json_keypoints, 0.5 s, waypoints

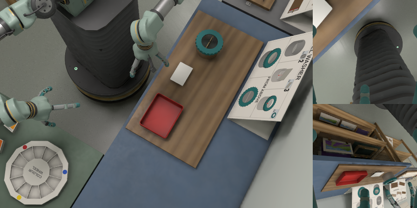R 316 -444 157, 6 50 -86, -23 85 48, 142, tips 0 -82 147, 71 41 147, -71 41 147. L 445 -83 181, 0 0 -100, 0 -100 0, 142, tips 0 82 147, 71 -41 147, -71 -41 147. Base. Camera 835 -451 1397, -19 21 -96, 74 67 0
{"right": {"points": [308.1, -504.0, 260.4, 334.8, -512.4, 118.3, 296.9, -375.0, 195.5], "thumb": [0.0, -81.8, 146.7], "index": [70.7, 40.8, 146.7], "middle": [-70.7, 40.8, 146.7]}, "left": {"points": [445.3, -82.9, 301.5, 445.1, -163.8, 181.4, 445.1, -1.7, 181.5], "thumb": [0.0, 82.0, 146.6], "index": [71.1, -41.0, 146.5], "middle": [-71.1, -41.0, 146.5]}, "base": [0.0, 0.0, 0.000]}

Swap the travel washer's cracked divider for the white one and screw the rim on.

{"right": {"points": [448.9, -355.3, 277.9, 491.7, -352.1, 139.6, 376.8, -255.8, 201.3]}, "left": {"points": [445.4, -82.8, 301.4, 445.4, -163.8, 181.4, 445.3, -1.7, 181.4]}}
